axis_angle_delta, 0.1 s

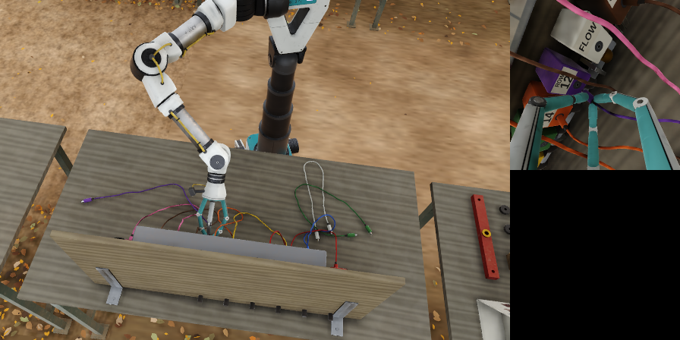R 639 -433 101, 67 -25 -70, -66 23 -71, 10, tips 0 -19 200, 8 0 197, -7 0 197. Base. Camera 1186 -473 1426, -50 16 -85, 23 97 5

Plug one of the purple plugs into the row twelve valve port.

position: 0.9 -0.4 0.0; rotation: -0.15 -0.14 -0.98 0.7; gripper: 1.4; thumb: 0.0 -0.1 0.0; index: -1.8 -0.2 -0.7; middle: 1.8 -0.2 -0.7
base: 0.0 0.0 0.0
